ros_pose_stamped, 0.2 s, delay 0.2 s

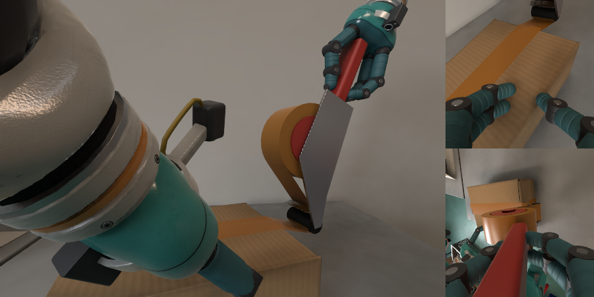R 407 -376 308, 7 53 -85, -19 -83 -53, 16, tips 0 -19 146, 12 13 145, -12 14 145. L 369 -126 123, 48 -57 -67, -87 -42 -26, 26, tips 0 27 145, 12 -12 145, -12 -18 147. Base. Camera 185 -44 245, 88 -47 -9, -47 -88 0
right_pose: {position: {x: 0.4066, y: -0.3757, z: 0.3076}, orientation: {x: -0.955, y: 0.103, z: -0.006, w: 0.277}}
right_gripper: {position: 0.0155}
right_thumb: {thumb_x: 0.0000, thumb_y: -0.0192, thumb_z: 0.1460}
right_index: {index_x: 0.0115, index_y: 0.0129, index_z: 0.1453}
right_middle: {middle_x: -0.0115, middle_y: 0.0139, middle_z: 0.1449}
left_pose: {position: {x: 0.3686, y: -0.1256, z: 0.1228}, orientation: {x: 0.747, y: -0.528, z: 0.392, w: 0.102}}
left_gripper: {position: 0.0256}
left_thumb: {thumb_x: 0.0000, thumb_y: 0.0274, thumb_z: 0.1454}
left_index: {index_x: 0.0115, index_y: -0.0125, index_z: 0.1453}
left_middle: {middle_x: -0.0115, middle_y: -0.0182, middle_z: 0.1470}
base: {forward: 0.0000, left: 0.0000, turn_left: 0.000}

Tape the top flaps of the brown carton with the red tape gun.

right_pose: {position: {x: 0.4023, y: -0.4044, z: 0.2853}, orientation: {x: -0.920, y: 0.098, z: -0.010, w: 0.380}}
right_gripper: {position: 0.0004}
right_thumb: {thumb_x: 0.0000, thumb_y: 0.0140, thumb_z: 0.1279}
right_index: {index_x: 0.0115, index_y: -0.0079, index_z: 0.1364}
right_middle: {middle_x: -0.0115, middle_y: -0.0099, middle_z: 0.1330}
left_pose: {position: {x: 0.3709, y: -0.1228, z: 0.1143}, orientation: {x: 0.754, y: -0.523, z: 0.384, w: 0.101}}
left_gripper: {position: 0.0111}
left_thumb: {thumb_x: 0.0000, thumb_y: 0.0214, thumb_z: 0.1445}
left_index: {index_x: 0.0115, index_y: -0.0121, index_z: 0.1452}
left_middle: {middle_x: -0.0115, middle_y: -0.0113, middle_z: 0.1456}
